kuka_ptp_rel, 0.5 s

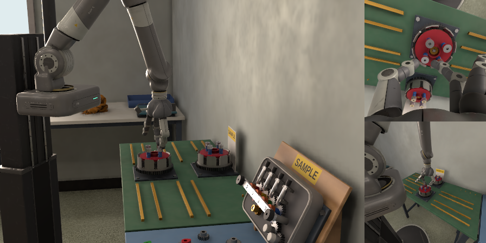R joints -15 31 15 132 -30 22 -83, 398 187 141, 0 0 -100, -63 78 0, 28, tips 0 -27 176, 30 122 159, 0 24 178, -30 125 157. Torso joints 929. Base. Camera 1012 -1365 594, -31 93 -22, 95 32 -1

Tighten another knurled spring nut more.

PTP_REL {A1 7.67, A2 4.28, A3 8.19, A4 -0.41, A5 -17.84, A6 1.28, A7 -34.25}
GRIP(28.0)
